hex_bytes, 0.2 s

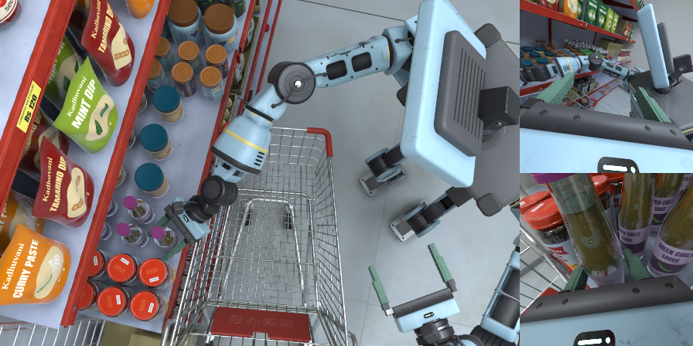R -247 1342 154, -72 42 -55, -61 -1 79, 61. L 273 1037 86, -33 7 94, 94 -11 33, 110. Camera 2257, 0 97 24, 100 0 0

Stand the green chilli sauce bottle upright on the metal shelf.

7F08027C080080080071F800800800800800800000
